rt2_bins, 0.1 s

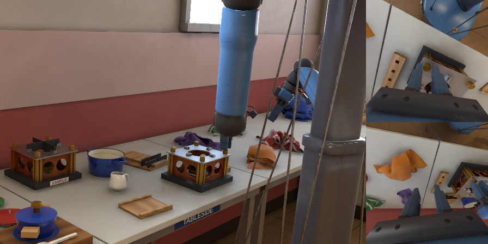R 417 -211 228, 32 28 -91, -67 74 0, 34. L 376 24 139, 0 0 -100, -60 80 0, 25. Base. Camera -1047 978 613, 86 -46 -23, -46 -89 7

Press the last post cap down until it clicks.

0 128 128 128 128 128 128 164 128 128 128 128 128 128 255 128 128 128
